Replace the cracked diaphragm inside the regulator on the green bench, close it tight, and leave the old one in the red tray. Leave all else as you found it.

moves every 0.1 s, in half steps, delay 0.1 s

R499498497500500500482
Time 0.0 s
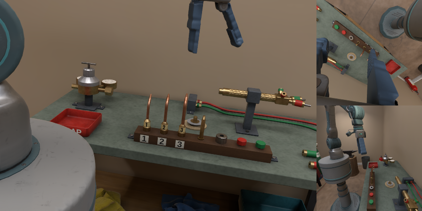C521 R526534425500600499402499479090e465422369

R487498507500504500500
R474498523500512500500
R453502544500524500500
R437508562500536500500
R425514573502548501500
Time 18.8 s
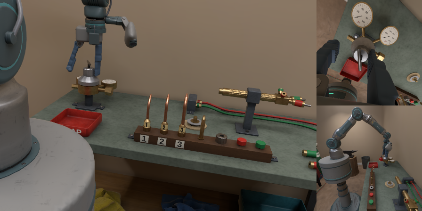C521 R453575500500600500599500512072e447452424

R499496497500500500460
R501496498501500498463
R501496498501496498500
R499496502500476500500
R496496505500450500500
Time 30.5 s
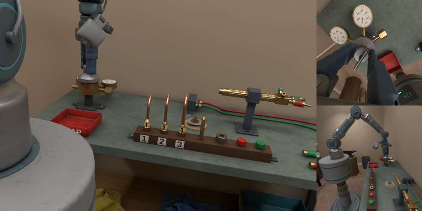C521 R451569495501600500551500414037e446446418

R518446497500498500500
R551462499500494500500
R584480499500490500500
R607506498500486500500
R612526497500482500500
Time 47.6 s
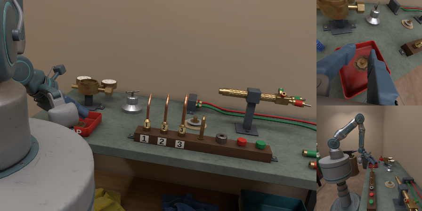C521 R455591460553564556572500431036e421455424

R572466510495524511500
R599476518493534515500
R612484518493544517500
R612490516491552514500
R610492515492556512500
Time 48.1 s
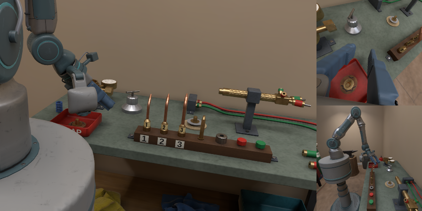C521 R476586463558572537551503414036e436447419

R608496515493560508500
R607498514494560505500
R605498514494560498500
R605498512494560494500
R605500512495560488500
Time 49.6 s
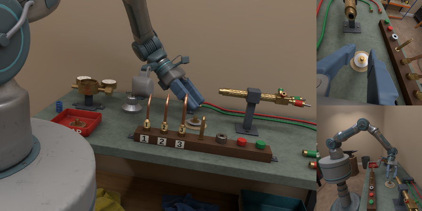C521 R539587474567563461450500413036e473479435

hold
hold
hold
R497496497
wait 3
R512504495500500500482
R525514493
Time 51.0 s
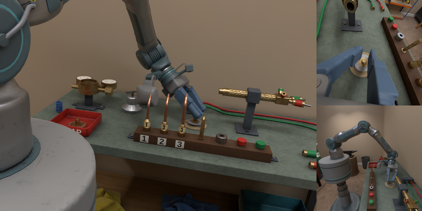C521 R543595473568562461450499413018e476486437

hold
hold
R499496497502500501489
hold
hold
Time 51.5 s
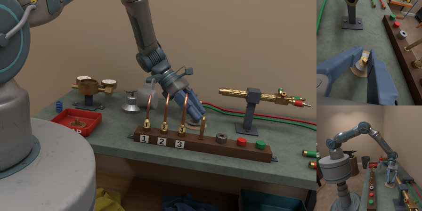C521 R543596474567563461450500413018e476486437

hold
hold
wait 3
R494482498500498500500
R485464502501494503500
R459450510502486507500
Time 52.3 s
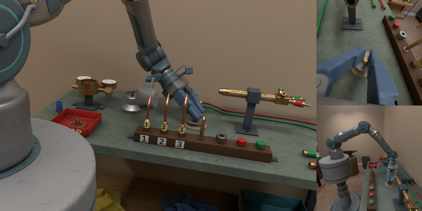C521 R542593474568563463452500412011e475482436

R431450519501478511500
R408456526502470515500
R399462529503464518500
R394466530503456516500
R392468531504452514500
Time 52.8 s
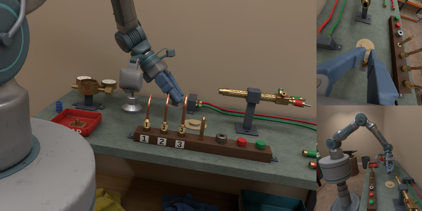C521 R521583481567572483478497402011e462464430

R391472533505448512500
R391474535505446510500
R391476533505442504500
R389476533506442500500
R389476533506444495500
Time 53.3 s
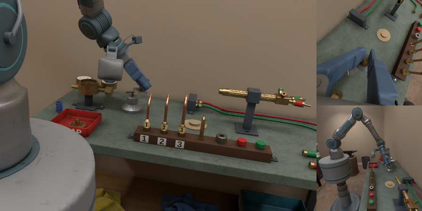C521 R494577489563575518526501404011e448450422

R389476535507448492500
R389480535508450488500
R389482533509454486500
R392484531509460486500
R397488529508466488500
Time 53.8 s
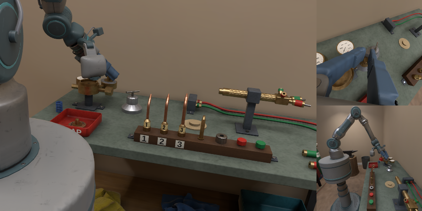C521 R468573497557568546561502421011e437447419

R416498522505476489500
R441506515504484493500
R470506508
hold
R503496499500500500500
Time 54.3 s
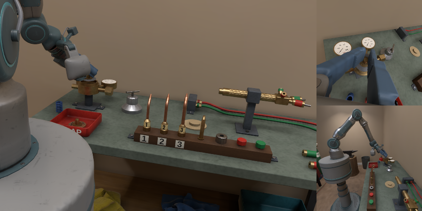C521 R452574502553563557573500432011e427449420

hold
hold
R501504496
R503508497
R503510497
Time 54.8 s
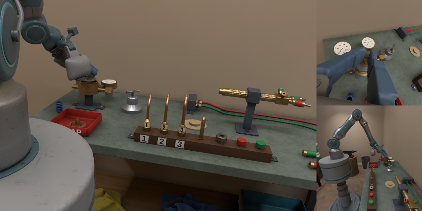C521 R453575502553563557573500432011e427450420

hold
R501504498
R499504497
R501508498
R501508498
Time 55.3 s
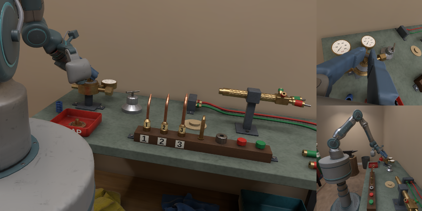C521 R453576502553563557573500432011e427451421

R501506496
hold
R499498497
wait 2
R501498498500500500510
R501498498500500500507
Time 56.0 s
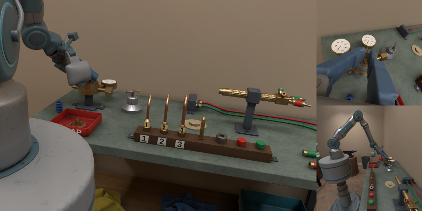C521 R453578502553563557573500432011e427452422

hold
hold
R501488496
R502474494
R499462491
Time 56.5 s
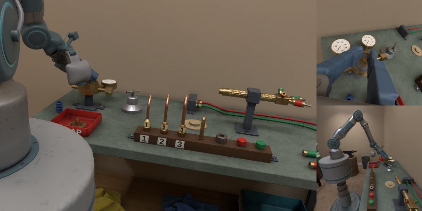C521 R453576502553563557573500432018e427450421

R493460487
R475472478499498502500
R456494461
R439518448497498503500
R431536439494500505500
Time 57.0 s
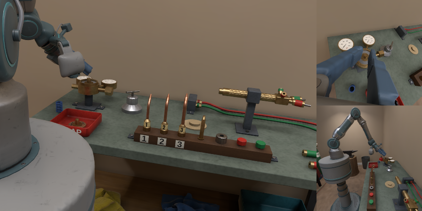C521 R445572495552564557574500432018e423446415

R429548438494500505500
R431552439494498505500
R441548446
R456538459497498503500
R472524475
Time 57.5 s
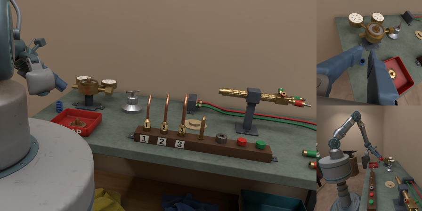C521 R431583482550567555574500433018e413449416

R489510488
hold
hold
hold
hold
hold
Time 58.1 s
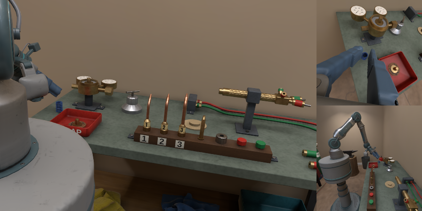C521 R428586480549568555574500433018e409451416

hold
R503498499
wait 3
R511500504500500500515
R522506511
R529518515
R529530515
R520542510
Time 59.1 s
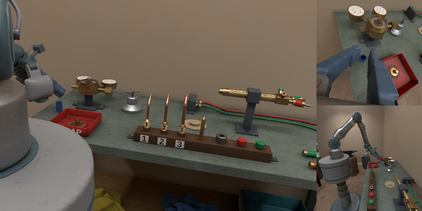C521 R432588482549568554574500433033e412454420

R509548505
R499542502500500500500
R496528501
R496512501
hold
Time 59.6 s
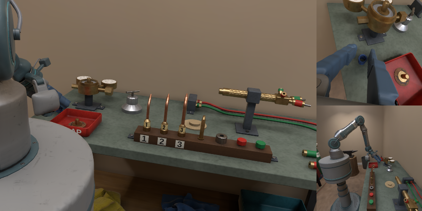C521 R434598484549568554574500433033e410462426

hold
hold
R503498499500500500482
hold
hold
hold
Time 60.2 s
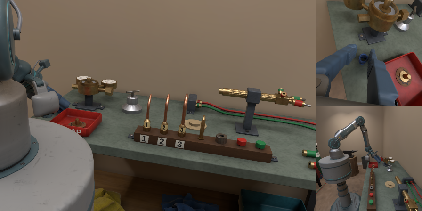C521 R434599484549568554574500433020e410462426

hold
hold
R501496498500500500493
R501496498500500500504
hold
R501498498
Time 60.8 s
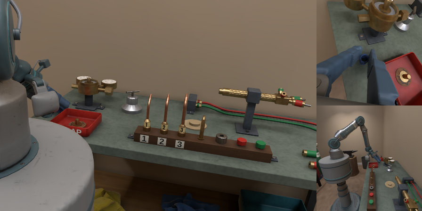C521 R433598484549568554574500433020e410462426

hold
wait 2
R503474499
R506446502
R517416512
R531404522500502500500
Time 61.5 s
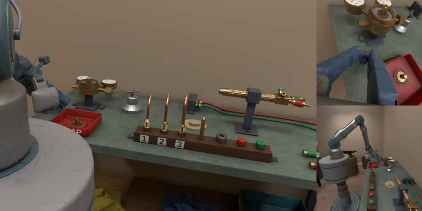C521 R434592484549568554574500433020e413455421

R546400533
R556406542
R564420549502502501500
R566436552
R555468544
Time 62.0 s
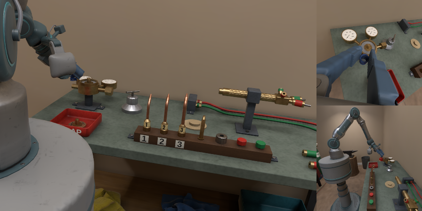C521 R445571493549569554574500432020e424443413

R542496532501502498500
R522524515
R507534504
R501534498
R499528497
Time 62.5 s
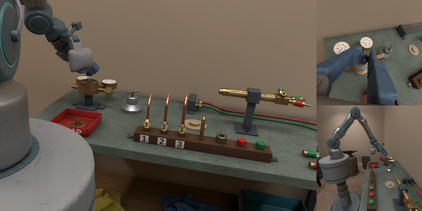C521 R454572501550568553573500432020e429446417

R499518497
hold
hold
hold
hold
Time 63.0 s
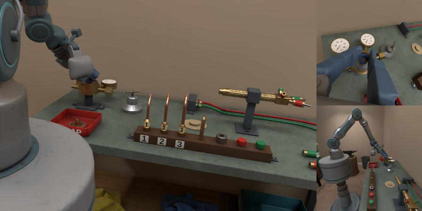C521 R454576501550568553573500432020e429449420

R501498498500500500540
R501498498500500500540
R501498498500500500540
R501496498500500500540
R501496498500500500531
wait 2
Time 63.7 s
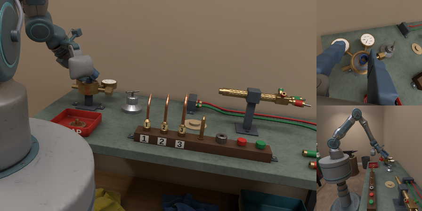C521 R454576501550568553573500432064e429448420

hold
R499496496
R502480494
R507464492
R513454493499500504500
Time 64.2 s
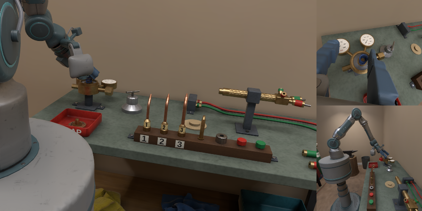C521 R454574500550568553573500432072e429448419

R521462492494500506500
R545482491483500516500
R567502487474500523500
R571512488471500527500
R558514489473500525500
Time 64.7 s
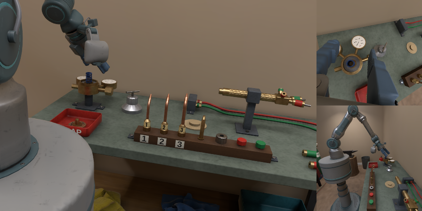C521 R466570498539582541573499432072e441441413

R545514489476500524500
R546514487473500525500
R546516487473500525500
R548518488473500527500
R557522484468500530500
